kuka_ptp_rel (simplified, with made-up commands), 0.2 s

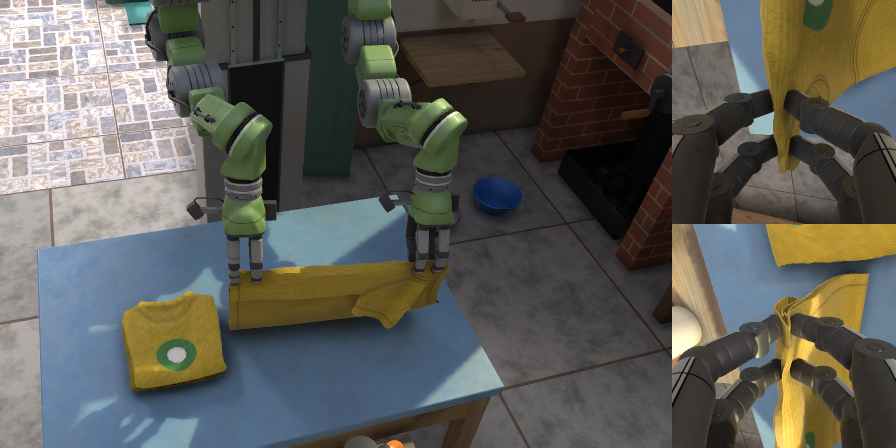R joints -1 -21 90 47 133 122 -30, 558 -209 198, 30 -8 -95, -93 21 -31, 0, tips 18 -5 147, 18 10 147, -18 10 147, -18 -6 148. L joints -9 12 48 63 50 -132 46, 625 101 198, 30 -8 -95, -93 21 -31, 0, tips 18 6 147, 18 -10 147, -18 -7 148, -18 10 147. Torso joints 712. Base. Camera 1344 -433 1096, -65 32 -68, 37 93 8

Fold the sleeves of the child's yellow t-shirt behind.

R: PTP_REL {A1 0.11, A2 -2.31, A3 1.70, A4 2.70, A5 -1.39, A6 0.56, A7 1.58}
L: PTP_REL {A1 -0.25, A2 1.31, A3 -0.22, A4 0.30, A5 0.22, A6 1.24, A7 -2.56}
L: GRIP(0.0)
